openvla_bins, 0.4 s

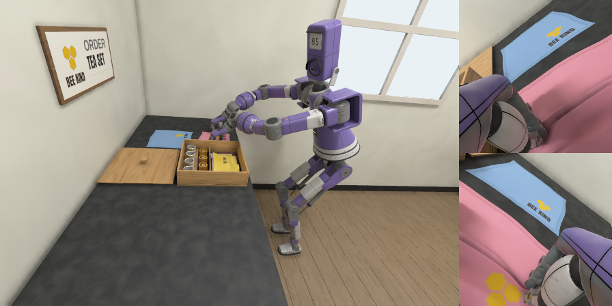R -100 -144 1530, -12 87 48, -99 -7 -12, 0, tips 15 36 124, 21 50 126, 4 48 125, -13 48 122. L -86 -53 1374, -12 86 49, 99 7 12, 0, tips 12 -44 123, 20 -48 125, 4 -64 124, -12 -52 122. Base. Camera 648, 10 -87 -49

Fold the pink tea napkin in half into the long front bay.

129 127 127 128 128 128 0 128 128 128 128 127 128 128 127 128 128 128 128 128 126 127 128 128 128 0 128 127 128 128 128 128 128 128 128 128 128 128 128 128 128
